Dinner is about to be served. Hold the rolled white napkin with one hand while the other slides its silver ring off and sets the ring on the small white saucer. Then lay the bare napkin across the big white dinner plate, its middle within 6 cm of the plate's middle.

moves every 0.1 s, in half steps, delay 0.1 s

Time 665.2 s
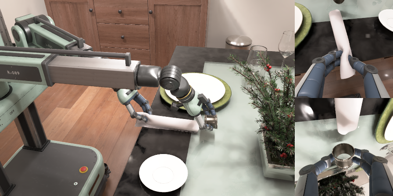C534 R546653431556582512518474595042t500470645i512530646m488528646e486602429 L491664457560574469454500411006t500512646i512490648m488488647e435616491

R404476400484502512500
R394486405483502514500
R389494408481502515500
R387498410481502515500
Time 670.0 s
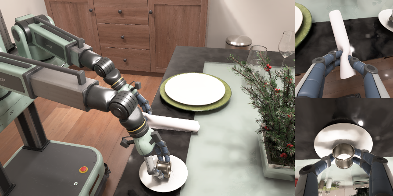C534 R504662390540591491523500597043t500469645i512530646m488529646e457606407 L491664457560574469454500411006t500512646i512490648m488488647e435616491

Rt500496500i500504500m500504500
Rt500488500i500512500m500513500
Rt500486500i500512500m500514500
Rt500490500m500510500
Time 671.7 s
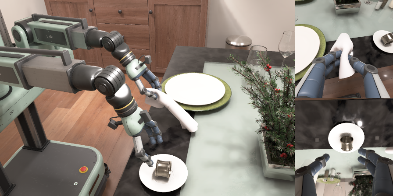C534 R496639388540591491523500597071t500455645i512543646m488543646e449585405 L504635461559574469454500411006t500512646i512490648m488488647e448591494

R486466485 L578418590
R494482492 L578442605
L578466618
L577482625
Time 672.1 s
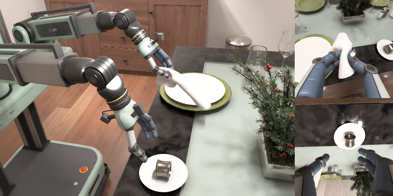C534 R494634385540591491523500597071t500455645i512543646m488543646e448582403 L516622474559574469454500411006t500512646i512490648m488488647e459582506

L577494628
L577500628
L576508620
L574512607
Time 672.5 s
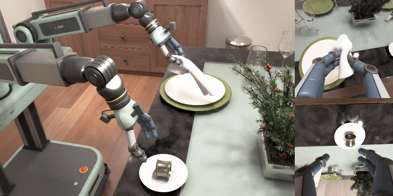C534 R494633385540591491523500597071t500455645i512543646m488543646e448582403 L528621494559574469454500411006t500512646i512490648m488488647e470581521

L564514585
L548512560
L529508536
hold
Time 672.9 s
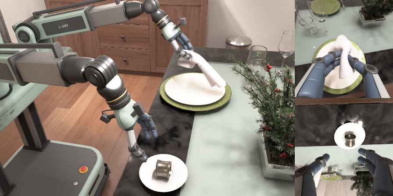C534 R494633385540591491523500597071t500455645i512543646m488543646e448582403 L538624507559574469454500411006t500512646i512490648m488488647e478583530

hold
L502498501
hold
hold
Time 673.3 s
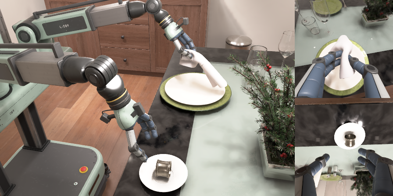C534 R494633385540591491523500597071t500455645i512543646m488543646e448582403 L539624509560574469454500411006t500512646i512490648m488488647e479583531

hold
hold
hold
L489514504
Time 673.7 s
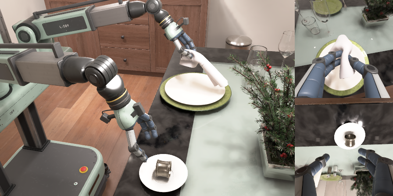C534 R494633385540591491523500597071t500455645i512543646m488543646e448582403 L539624509560574469454500411006t500512646i512490648m488488647e479583531

L476532506
L460560510
L450582512
L448600513
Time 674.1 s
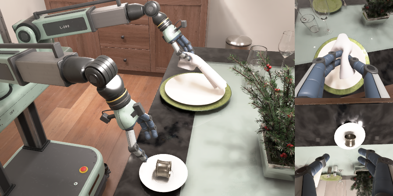C534 R494633385540591491523500597071t500455645i512543646m488543646e448582403 L536630509560574469454500411006t500512646i512490648m488488647e474590532

L453610512
L461616508
L471616506
L480602504
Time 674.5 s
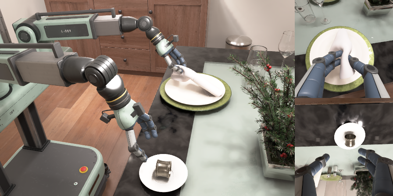C534 R494633385540591491523500597071t500455645i512543646m488543646e448582403 L529647511560574469454500411006t500512646i512490648m488488647e467604533

L488582505
L493556502
L496536502
L497518500
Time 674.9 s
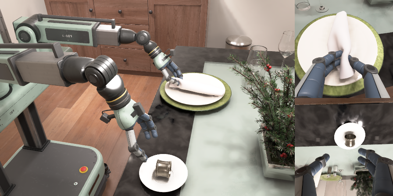C534 R494633385540591491523500597071t500455645i512543646m488543646e448582403 L527660512560574469454500411006t500512646i512490648m488488647e466613534

hold
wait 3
Lt500485493i500513494
Lt500494496i500505497m500503498
Lt500510499i500489499m500489500
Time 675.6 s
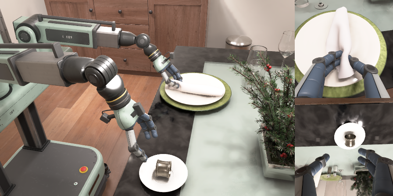C534 R494633385540591491523500597071t500455645i512543646m488543646e448582403 L526662512560574469454500411006t500512646i512489648m488488647e465614534

Lt500522500i500478499m500479500
Lt500523500i500478499m500478500
Li500483499m500485500
Lt500506499i500492499m500494499
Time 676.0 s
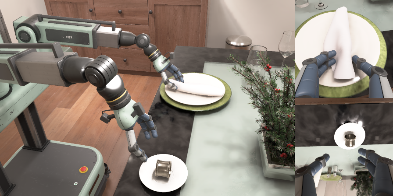C534 R494633385540591491523500597071t500455645i512543646m488543646e448582403 L526662512560574469454500411049t500534646i512469647m488467647e465614534

Lt500501500i500497500
L500496500
L496484502
L489466506
L476434516
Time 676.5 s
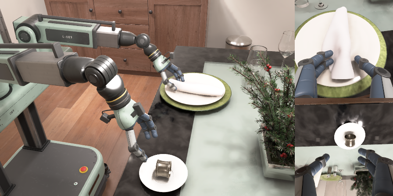C534 R494633385540591491523500597071t500455645i512543646m488543646e448582403 L526661512560574469454500411052t500535646i512465647m488466646e465613534

L464404527
L452386540
L444384549
L451406547
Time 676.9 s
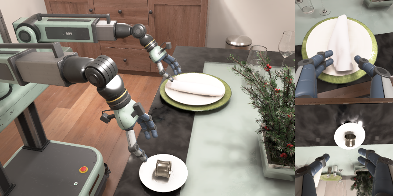C534 R494633385540591491523500597071t500455645i512543646m488543646e448582403 L521647516560574469454500411052t500535646i512465647m488466646e458600538

L462434538
L477464523
hold
hold
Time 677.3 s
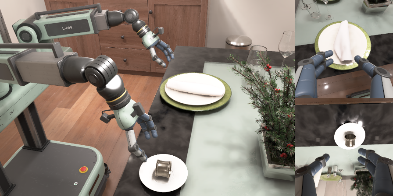C534 R494633385540591491523500597071t500455645i512543646m488543646e448582403 L515637522560574469454500411052t500535646i512465647m488466646e453594542

hold
hold
L500498500
hold
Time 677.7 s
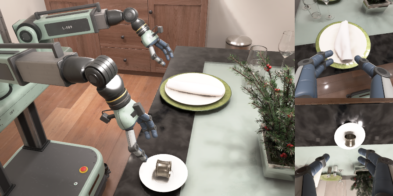C534 R494633385540591491523500597071t500455645i512543646m488543646e448582403 L515636522560574469454500411052t500535646i512465647m488466646e453594542

hold
hold
hold
hold
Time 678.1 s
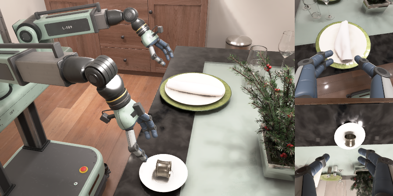C534 R494633385540591491523500597071t500455645i512543646m488543646e448582403 L515636522560574469454500411052t500535646i512465647m488466646e453594542

done
